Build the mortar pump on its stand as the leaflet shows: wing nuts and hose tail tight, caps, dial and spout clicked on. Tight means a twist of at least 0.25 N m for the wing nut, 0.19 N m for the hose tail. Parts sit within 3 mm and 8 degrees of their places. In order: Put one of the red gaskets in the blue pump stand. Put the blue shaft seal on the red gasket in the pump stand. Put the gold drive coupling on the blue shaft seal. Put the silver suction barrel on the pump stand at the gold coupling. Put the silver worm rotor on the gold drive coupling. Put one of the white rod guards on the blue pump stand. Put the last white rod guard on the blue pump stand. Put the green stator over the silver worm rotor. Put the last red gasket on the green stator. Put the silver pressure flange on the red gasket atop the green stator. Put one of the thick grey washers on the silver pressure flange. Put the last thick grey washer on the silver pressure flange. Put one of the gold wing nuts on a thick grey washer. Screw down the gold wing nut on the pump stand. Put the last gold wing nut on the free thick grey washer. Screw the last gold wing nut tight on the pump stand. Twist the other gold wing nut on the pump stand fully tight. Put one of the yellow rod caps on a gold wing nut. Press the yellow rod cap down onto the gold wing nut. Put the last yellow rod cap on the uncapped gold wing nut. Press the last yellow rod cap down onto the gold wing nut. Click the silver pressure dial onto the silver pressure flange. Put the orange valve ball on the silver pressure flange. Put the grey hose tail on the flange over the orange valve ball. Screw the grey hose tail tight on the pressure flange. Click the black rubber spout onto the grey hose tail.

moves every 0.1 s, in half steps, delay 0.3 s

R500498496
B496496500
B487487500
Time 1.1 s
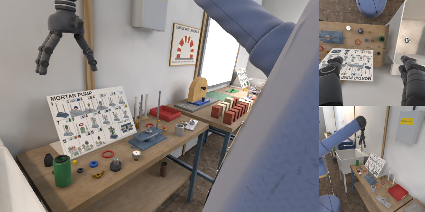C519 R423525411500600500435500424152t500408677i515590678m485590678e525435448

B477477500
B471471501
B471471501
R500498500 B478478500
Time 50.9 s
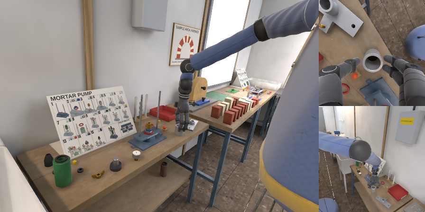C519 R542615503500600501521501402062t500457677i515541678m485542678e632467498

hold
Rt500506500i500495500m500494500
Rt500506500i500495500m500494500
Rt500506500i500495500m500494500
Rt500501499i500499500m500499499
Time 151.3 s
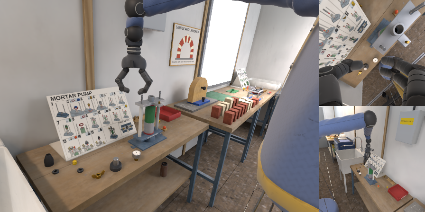C519 R473557453504600501600496492041t500467659i515531660m485531660e564428484

R431564419
R433564420500502504500
R431564419
R432566422
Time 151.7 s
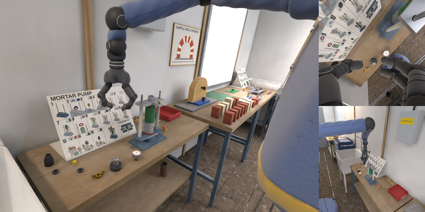C519 R457572436503600500600497491041t500467659i515531660m485531660e544439475

R437572425500502504500e427562442
R443582431
R452594443
R461604455
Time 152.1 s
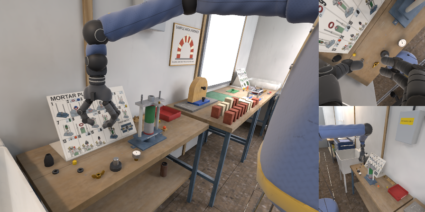C519 R442587419502600500599498490041t500467659i515531660m485531660e526451464

R474602469
R486594480
R493570492
R499544497501502503500
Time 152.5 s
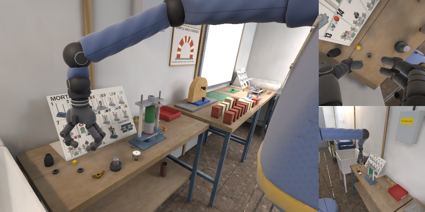C519 R431607407501600500599499489041t500467659i515531660m485531660e513467452

R502522501
R501506498501500503500e498502496
R501498498e496496495
Re500504500
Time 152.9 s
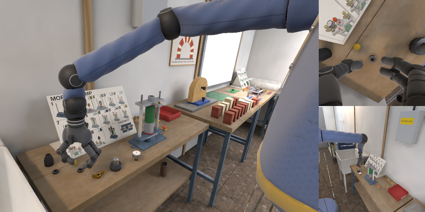C519 R429623404501600500599499489041t500467659i515531660m485531660e509479447

hold
hold
hold
hold
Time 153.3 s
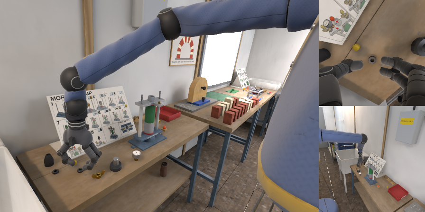C519 R429624404500600500599500489041t500467659i515531660m485531660e509478447

hold
R500498500
hold
hold
hold
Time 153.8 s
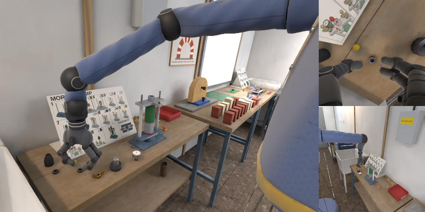C519 R429624405500600500599500489041t500467659i515531660m485531660e509479447

R499500497t500507500i500495500m500495500
R499506497
R501508498i500495500m500495500
R501510498i500495500m500495500
R499510497t500502500i500495500m500495500
R499510497t500502500
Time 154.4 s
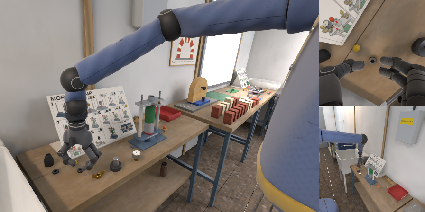C519 R429625405500600500599500489033t500472659i515528660m485527660e509479447

R499508497t500498500i500499500m500499500
R501508498t500502499i500498499m500497499
R501508498t500500499i500499500m500499500
R499508497t500504498i500497499m500497499
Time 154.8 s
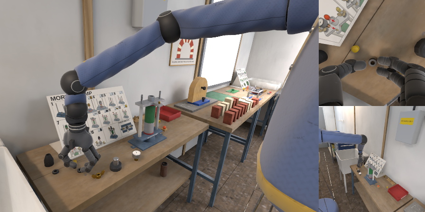C519 R429627405500600500599500489024t500475659i515522660m485522660e509481446

R500508496t500501500i500500501m500501500
R500508496t500501501
R501506498
R501498498i500502501m500502501
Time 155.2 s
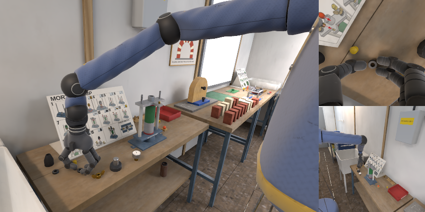C519 R429630405500600500599500488022t500476658i515521660m485520660e509483446

hold
Rt500500501i500502501
hold
hold
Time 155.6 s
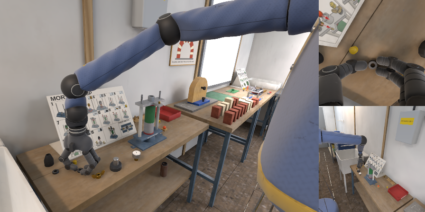C519 R429630405500600500599500489021t500477658i515520660m485521659e509483446

hold
Rt500505500i500496500m500495500
hold
R501498498i500495500m500495500
Rt500503500i500496500m500495500
Rt500498500i500499500m500501500
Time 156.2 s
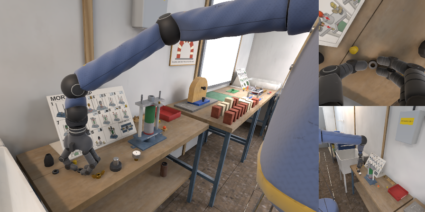C519 R428630405500600500599500489020t500478659i515521660m485521660e509483446

Rt500500499m500500499
Rt500502498i500498499m500498499
hold
Rt500503499m500497499
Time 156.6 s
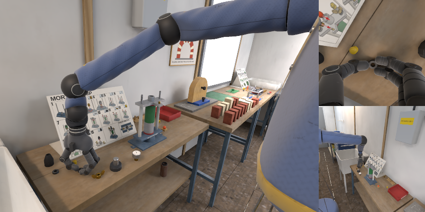C519 R429630405500600500599500489013t500482659i515517660m485516660e509483446

R501492498i500497499
R499484497
R499468497
R499448497
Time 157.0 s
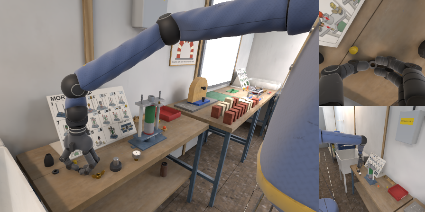C519 R429630405500600500599500489012t500482658i515517660m485516660e509483446

R501422498
R501398498
R501382498
R503372502
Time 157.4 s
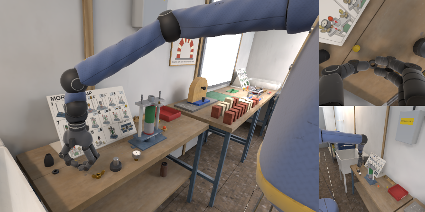C519 R428624405499600500599501489011t500482658i515516660m485516660e510479448

R511374513e519412520
R525380525e529414526
R540388543e548426541
R556406559
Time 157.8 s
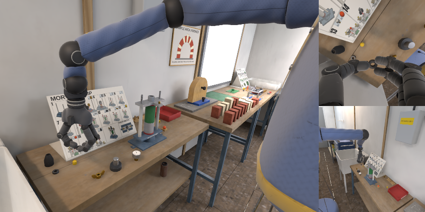C519 R429600405499600500599501489011t500482658i515516660m485516660e513463453

R568424575
R575442582
R578454586
R580456589e589466553
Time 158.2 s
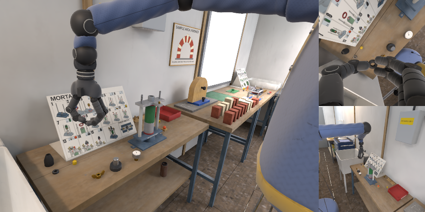C519 R437576414499600500599501488011t500482658i515516660m485516660e524446462

R580458587
R580456587
R582458586
R580458587e593474535
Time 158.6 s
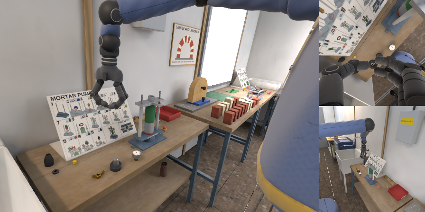C519 R454566433499600500599501489011t500482658i515516660m485516660e545437476

R580458587
R578456586
R578458586502500497500
R580456587e593480518
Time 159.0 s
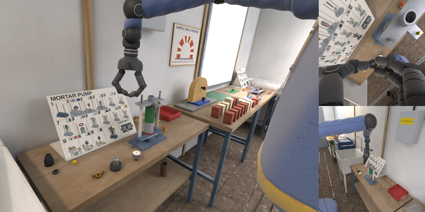C519 R472557453499600500599501488011t500482658i515516660m485516660e567431486

R580458587e595482515
R580462587e594488512
R572488575e576504511
R552526555e547522511
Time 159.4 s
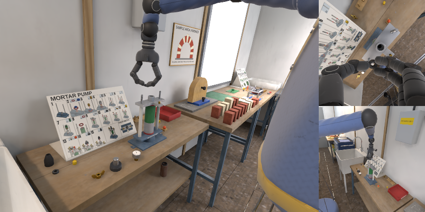C519 R489548472500600500599500488011t500482658i515516660m485516660e590426491

R530552533e517532510
R510552510e502530508
R503538499
R501522494t500502500i500496498m500497499
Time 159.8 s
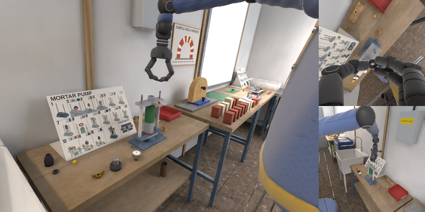C519 R504545487500600500599500489011t500482658i515516660m485516660e607426493

R500508496
hold
hold
hold
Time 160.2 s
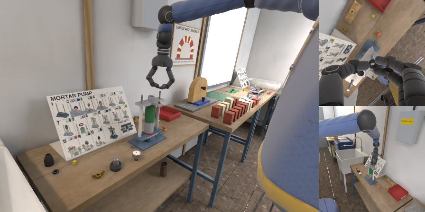C519 R506556490501600500599499489011t500482658i515516660m485516660e606431494

hold
hold
R498496495
hold
hold
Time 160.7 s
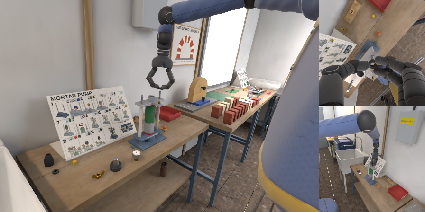C519 R506556490501600500599499488011t500482658i515516660m485515660e606431495

R500496496
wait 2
R503504499
R503510499499500497500
R503508499
hold
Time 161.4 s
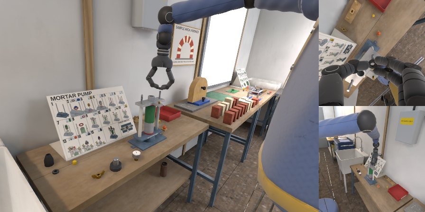C519 R506556490501600500599499488011t500482658i515516660m485515660e606431495

R501496498500500500500
hold
hold
R499498497
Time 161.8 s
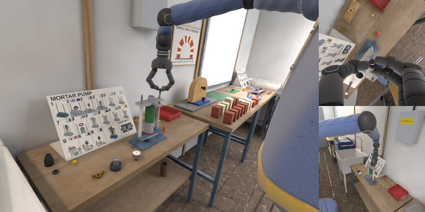C519 R506558491502600500599498489011t500482658i515516660m485515660e605432495

R499500497499500497500
R499502497
R499504497
R502506497
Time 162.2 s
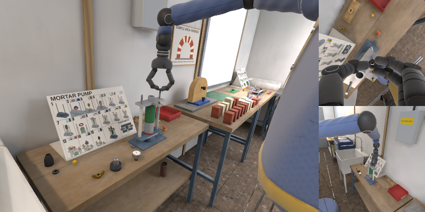C519 R506558491502600499599498489011t500482658i515516660m485515660e605432495

R502496497
hold
hold
hold
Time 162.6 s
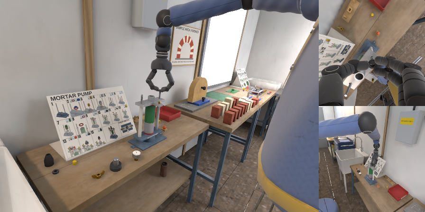C519 R506560491503600499599497489011t500482658i515516660m485515660e604433495

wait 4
R502494497
R502496497
R500500496
R500504496
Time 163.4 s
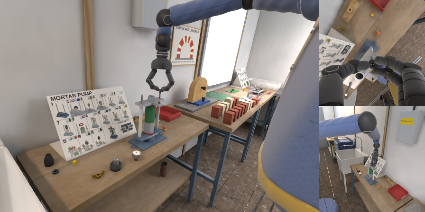C519 R506559491503600499599497489011t500482658i515516660m485515660e604433495

R499506497
R499504497
hold
hold
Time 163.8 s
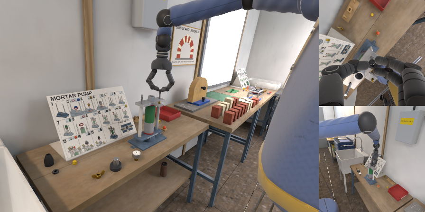C519 R506560490503600499599497489011t500482658i515516660m485515660e604433495

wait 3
R502496497
hold
hold
R501500498
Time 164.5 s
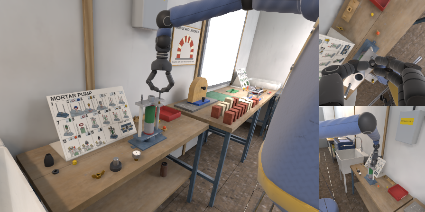C519 R506561490503600499599497489011t500482658i515516660m485515660e604433495

R501516498
R502532497
R500536496
R500530496
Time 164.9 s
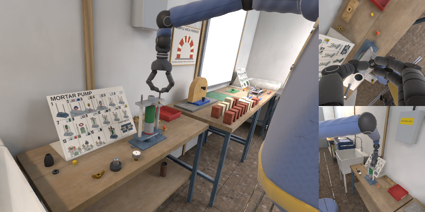C519 R507561491503600499599497489011t500482659i515516660m485515660e604434495

R502520497
R501510498
hold
R500500496
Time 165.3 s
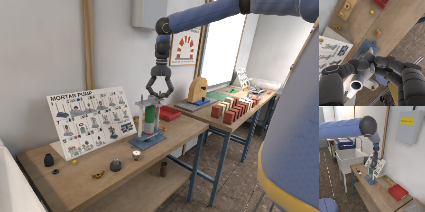C519 R507569490503600499599496489011t500482659i515516660m485515660e602438496

hold
hold
Rt500502499i500498498m500499499
Rt500501500i500499500m500499500
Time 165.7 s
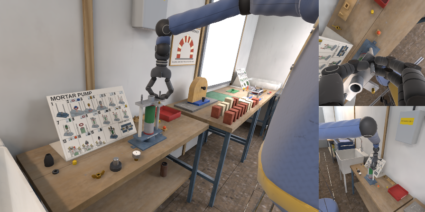C519 R507570490503600499599497489011t500482659i515516660m485515660e602439496

Rt500499500i500501500m500501500
Rt500498500i500502500m500502500
Rt500496500i500504500m500504500
Rt500496500i500504500m500504500
hold
Rt500498500
Rt500498500
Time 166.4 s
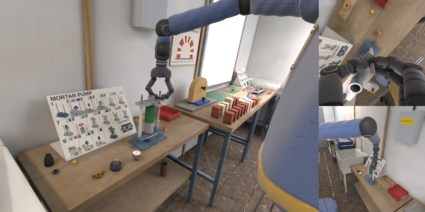C519 R507570490503600499599497489017t500479659i515518660m485518660e602439496

hold
Rt500500501
Rt500501500
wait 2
R501476498
R501452498e506478497
R499422497m500501500e513460494
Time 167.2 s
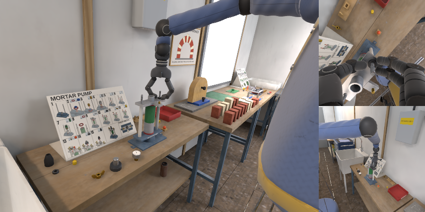C519 R507570490503600499599497489021t500477659i515520660m485520660e602439496

R497400494i500501500e512454491
R485390482e500452488
R468394468498498499500m500501500e478452485
R442434444e444468484
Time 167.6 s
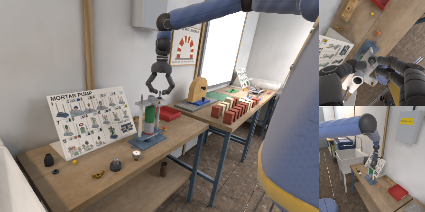C519 R507561491503600499599497489021t500477658i515520660m485520660e604434495

R420482427501496498500e414490486
R412522420e400512487
R413542418500498500500e402522486
R420552422499498502500e406530483
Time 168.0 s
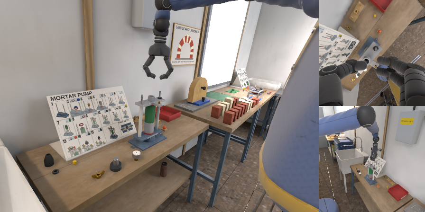C519 R500541484502600499599498490022t500477658i515521660m485521660e600423492

R423552422499496502500e405534481
R419552420e403538477
R418552421501498503500e405542473
R418554421501496503500e406540467
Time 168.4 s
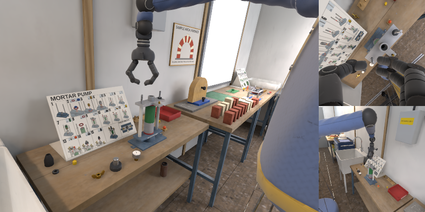C519 R481549468503600499600497492022t500477658i515521660m485521660e578426488

R420552422
R420552422501498503500
R420552422500496504500
R419552424
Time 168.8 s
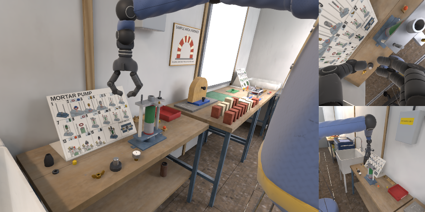C519 R465560453503600499600497494022t500477658i515521660m485521660e556434481

R420552422501498503500e409546441
R420552422501496503500e410544435
R418552421e416550434
R419552424501498503500e419550429
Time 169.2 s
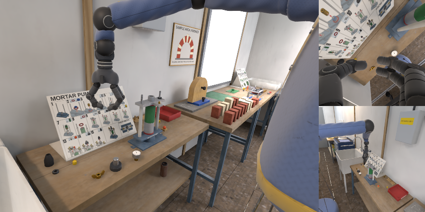C519 R445573435502600499600498496022t500477658i515521660m485521660e536443471

R419554424501498503500
R424562427501496503500
R430572433
R439586442502498504500
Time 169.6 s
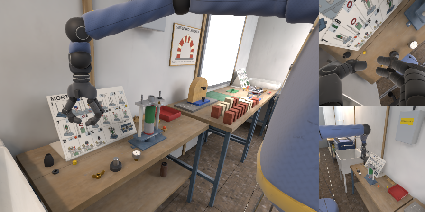C519 R427585419502600499600498499022t500477658i515521660m485521660e516453456

R451598453502498504500
R469598469
R483592481
R494570494
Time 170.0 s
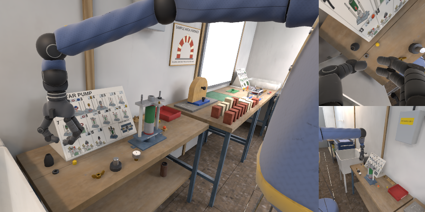C519 R411601405502600499600498501022t500477658i515521660m485521660e501466438

R499546497
R502520501
hold
hold
